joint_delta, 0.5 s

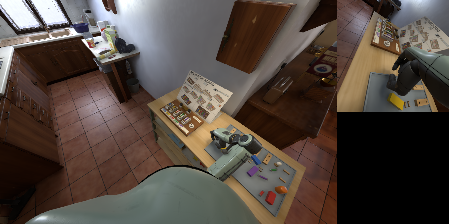R joints 36 14 111 37 -106 -54, 523 -169 902, 1 1 -100, 83 56 1, 5, tips 23 39 128, 24 74 130, 8 52 89, -13 48 80. Torso joints 637. Base. Camera 103 24 1614, 62 21 -76, 32 -95 0

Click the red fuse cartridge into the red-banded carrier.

R653511472522458415501t500500500i500499500m500500500r500500500
